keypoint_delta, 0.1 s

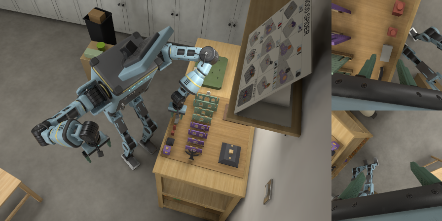R -339 1249 595, 0 100 0, -72 0 -69, 110. L 60 1567 1008, -2 100 1, -96 -2 27, 50. Base. Camera 1634, -1 83 56, 100 1 0

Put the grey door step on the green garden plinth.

R500499500501499501501499501 L502518496500500499500500499 B500500500
